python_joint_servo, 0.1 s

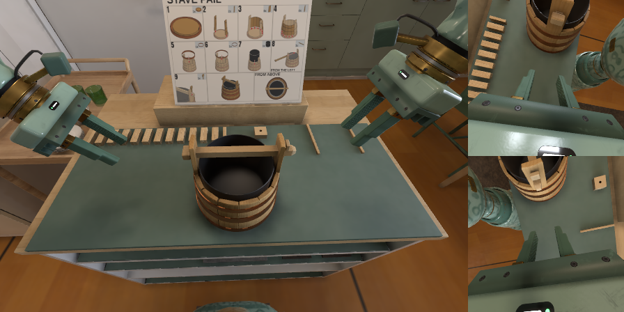R joints 92 64 -61 120 146 -113 6, 417 -231 234, 0 36 -93, 100 0 0, 34. L joints 96 72 -77 120 141 -84 -19, 419 218 201, 1 -58 -82, -100 -2 0, 42. Torso joints 275. Base. Camera 168 -3 484, 62 -2 -78, -3 -100 0
right.servo_j([1.602, 1.122, -1.065, 2.090, 2.556, -1.975, 0.096])
right.gripper.move(0.034)
left.servo_j([1.669, 1.265, -1.352, 2.102, 2.462, -1.475, -0.332])
left.gripper.move(0.042)
torso.move(0.275)
base.move(0.000, 0.000, 0.000)

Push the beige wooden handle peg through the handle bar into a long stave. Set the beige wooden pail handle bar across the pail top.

finish()
